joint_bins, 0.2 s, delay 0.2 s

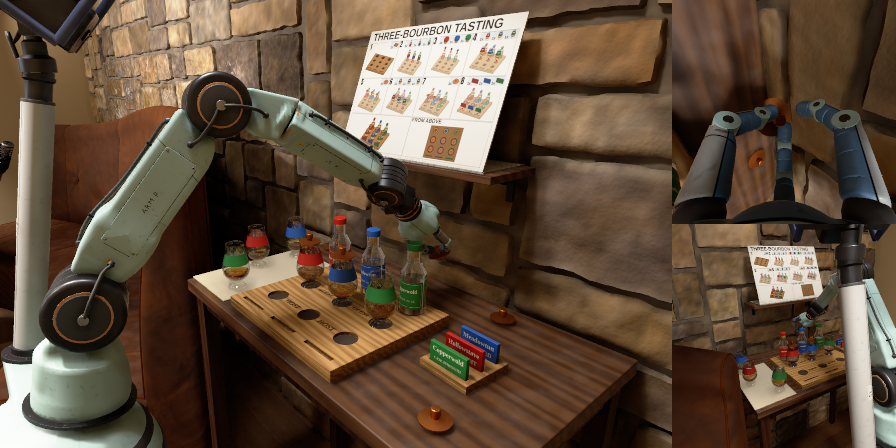R joints 17 21 91 56 22 -31, 664 -129 127, 72 7 -69, 60 -54 59, 21, tips 0 -16 146, 21 12 147, -12 8 146. Torso joints 157. Base. Camera -148 -773 486, 60 75 -29, 78 -63 -1

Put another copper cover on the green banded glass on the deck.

134 104 153 139 130 125 11 128 128 128 128 128 128 128 128 128 128 128 128 128
